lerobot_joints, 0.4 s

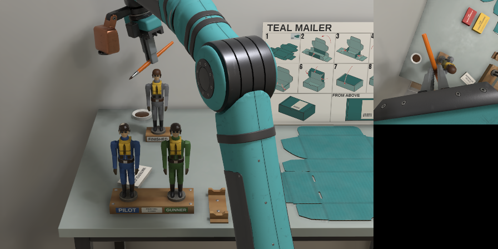R joints 17 19 70 -11 94 -105, 792 -262 226, -10 -17 -98, -99 5 9, 10. Base. Camera -282 534 718, 67 -58 -46, -65 -76 0
{"j1.pos": 16.6, "j2.pos": 18.8, "j3.pos": 69.5, "j4.pos": -11.1, "j5.pos": 93.8, "j6.pos": -104.9, "grip.pos": 9, "forward.pos": 0.0, "left.pos": 0.0, "turn_left.pos": 0.0}

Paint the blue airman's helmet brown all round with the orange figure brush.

{"j1.pos": 18.0, "j2.pos": 24.3, "j3.pos": 72.3, "j4.pos": -18.4, "j5.pos": 84.8, "j6.pos": -70.6, "grip.pos": 0, "forward.pos": 0.0, "left.pos": 0.0, "turn_left.pos": 0.0}
